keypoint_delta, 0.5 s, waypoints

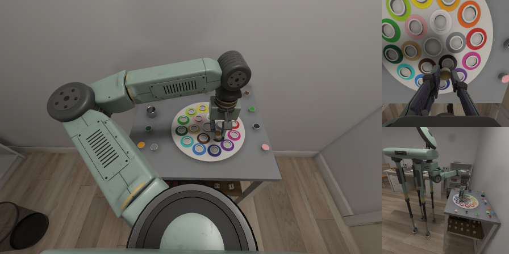R 99 460 326, 0 100 0, 100 0 -2, 24. Base. Head 1 53. Camera 1325, 0 80 60, 100 0 0

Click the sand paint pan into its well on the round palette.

R416503547522500500474500501 B500500500 E499500
